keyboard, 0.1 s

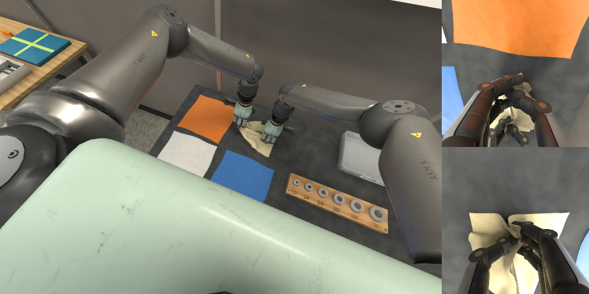R 236 720 404, -1 100 -2, -40 -2 -92, 0, tips 0 -5 140, 23 2 144, 0 11 147, -23 2 144. L 101 675 473, 0 100 1, 40 -1 92, 0, tips 0 -9 139, 23 4 142, 0 -19 147, -23 -6 143. Base. Camera 739, 0 90 44, 100 0 0

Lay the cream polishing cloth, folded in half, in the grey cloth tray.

R> thumb 0 -1 0 middle 0 3 0 ring 0 2 0
